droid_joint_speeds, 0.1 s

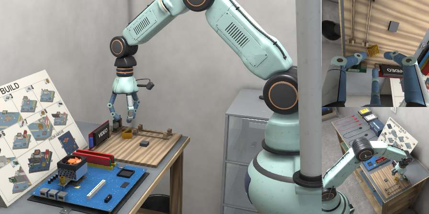R joints 14 33 88 8 55 -86, 517 -109 91, -4 9 -100, 38 92 7, 48, tips 0 -32 146, 27 16 146, -27 16 147. Torso joints 283. Base. Camera 3 1193 605, 27 -91 -32, -96 -28 0

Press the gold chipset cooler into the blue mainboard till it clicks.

[-0.07, 0.00, 0.10, -0.20, -0.18, -0.95, 0.66, 0.000, 0.000, 0.000, 0.000, 0.000, 0.000, 0.000, 0.000, 0.000, 0.000, 0.000, 0.000, 0.00]
